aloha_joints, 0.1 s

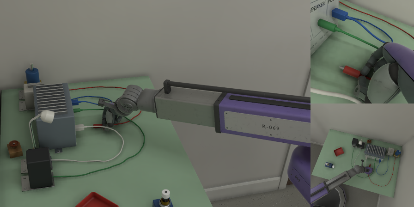R joints 46 79 173 -22 -44 70, 564 -574 -4, 36 1 -93, -13 -99 -6, 0, tips 17 39 104, 19 55 103, 7 33 76, -8 29 70, -17 31 61. Torso joints 663. Base. Camera 831 655 961, -29 -78 -56, -95 32 5
[0.808, 1.372, 0.173, -0.377, -0.773, 1.216, 0.00, 0.017, 0.039, 0.104, 0.019, 0.055, 0.103, 0.007, 0.033, 0.076, -0.008, 0.029, 0.070, -0.017, 0.031, 0.061, 0.663, 0.000, 0.000, 0.000]

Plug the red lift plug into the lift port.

[0.807, 1.378, 0.173, -0.375, -0.779, 1.214, 0.00, 0.018, 0.042, 0.102, 0.020, 0.052, 0.101, 0.007, 0.033, 0.074, -0.008, 0.029, 0.066, -0.016, 0.031, 0.061, 0.663, 0.000, 0.000, 0.000]
